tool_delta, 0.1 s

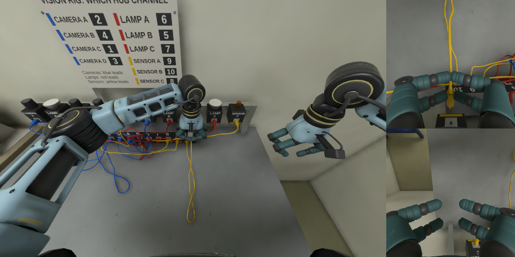R 287 339 219, -1 100 0, -100 -1 0, 25, tips 19 -21 109, 19 21 109, -19 21 109, -19 -20 109. L -7 416 332, -1 100 -2, -100 -1 3, 0, tips 19 5 107, 19 -6 107, -19 -12 107, -19 11 108. Base. Head 0 47. Camera 574, 0 73 68, 100 0 0

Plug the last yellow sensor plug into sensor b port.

R500500500t500499500i500501500m500500500r500499500 L491499504501499497500t500490491i500515486m500517486r500483485 B500500500
